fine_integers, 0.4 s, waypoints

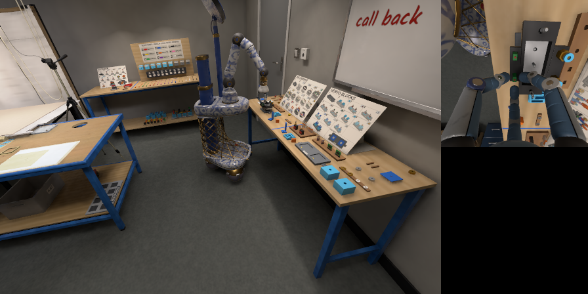R 361 -11 816, 0 2 -100, 99 -11 -1, 19, tips 0 -18 147, 15 9 147, -15 9 146. Base. Camera 429 -1674 1392, -25 81 -53, 97 24 -9
36074,-1082,81558,-23279,-20865,-125,1949,0,-1768,14655,1549,895,14676,-1533,878,14619,0,0,0

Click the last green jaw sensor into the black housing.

35549,83,81276,-23374,-20957,-212,1958,0,-1811,14654,1516,847,14680,-1501,842,14621,0,-3,-2
